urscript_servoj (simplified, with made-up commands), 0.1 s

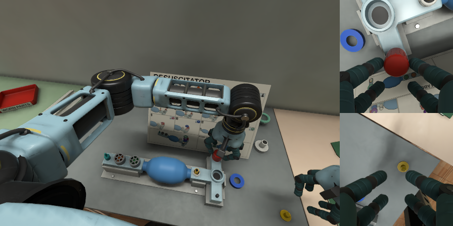R joints 108 73 -114 132 -91 81 15, 359 -251 132, 0 0 -100, -72 -69 0, 23, tips 19 -20 131, 19 20 131, -19 20 131, -19 -20 131. L joints 75 15 -84 95 -105 93 163, 418 -15 95, 0 0 -100, 10 99 0, 31, tips 19 23 131, 19 -24 131, -19 -24 131, -19 24 131. Torso joints 670. Base. Camera 123 31 585, 58 27 -77, 42 -91 0
right: servoj([1.8836, 1.2756, -1.9916, 2.3092, -1.5879, 1.4192, 0.2557])
right: rq_move(202)
right: set_thumb([0.019, -0.020, 0.131])
right: set_index([0.019, 0.020, 0.131])
right: set_middle([-0.019, 0.020, 0.131])
right: set_ring([-0.019, -0.020, 0.131])
left: servoj([1.3020, 0.2580, -1.4718, 1.6621, -1.8275, 1.6250, 2.8517])
left: rq_move(184)
left: set_thumb([0.019, 0.023, 0.131])
left: set_index([0.019, -0.024, 0.131])
left: set_middle([-0.019, -0.024, 0.131])
left: set_ring([-0.019, 0.024, 0.131])
set_torso([0.670])
set_base([0.000, 0.000, 0.0000])

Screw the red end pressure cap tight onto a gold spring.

left: servoj([1.2974, 0.2636, -1.4680, 1.6652, -1.8306, 1.6205, 2.8849])
left: rq_move(207)
left: set_thumb([0.019, 0.018, 0.131])
left: set_index([0.019, -0.019, 0.131])
left: set_middle([-0.019, -0.019, 0.131])
left: set_ring([-0.019, 0.018, 0.131])
set_base([0.000, 0.000, 0.0001])
